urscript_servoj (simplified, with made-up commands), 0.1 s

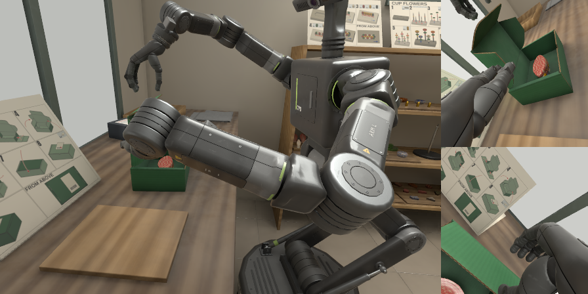R joints 128 14 -108 74 95 -69 54, 606 -25 1067, -5 0 -100, 99 9 -5, 50, tips 14 15 125, 21 79 125, 4 80 125, -12 80 122, -27 82 109. L joints 62 50 -41 82 107 -73 -53, 554 242 902, 9 -27 -96, -32 90 -29, 30, tips 55 -104 74, 27 -143 97, 4 -153 102, -17 -145 98, -40 -123 85. Torso joints 218. Base. Camera 454 761 1167, -10 -93 -35, -99 10 4
right: servoj([2.2373, 0.2529, -1.8887, 1.2888, 1.6511, -1.1969, 0.9487])
right: rq_move(123)
right: set_thumb([0.014, 0.015, 0.125])
right: set_index([0.021, 0.079, 0.125])
right: set_middle([0.004, 0.080, 0.125])
right: set_ring([-0.012, 0.080, 0.122])
right: set_little([-0.027, 0.082, 0.109])
left: servoj([1.0904, 0.8809, -0.7147, 1.4238, 1.8729, -1.2701, -0.9190])
left: rq_move(177)
left: set_thumb([0.055, -0.104, 0.074])
left: set_index([0.027, -0.143, 0.097])
left: set_middle([0.004, -0.153, 0.102])
left: set_ring([-0.017, -0.145, 0.098])
left: set_little([-0.040, -0.123, 0.085])
set_torso([0.218])
set_base([0.000, 0.000, 0.0000])

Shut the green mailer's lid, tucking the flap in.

right: servoj([2.2101, 0.1698, -1.8880, 1.1865, 1.6552, -1.2023, 0.9427])
right: set_thumb([0.015, 0.015, 0.125])
right: set_middle([0.004, 0.080, 0.126])
left: servoj([1.1278, 0.8163, -0.7360, 1.3181, 1.8733, -1.3398, -1.0248])
left: rq_move(178)
left: set_thumb([0.055, -0.104, 0.075])
left: set_ring([-0.017, -0.144, 0.097])
set_base([0.000, 0.000, 0.0004])
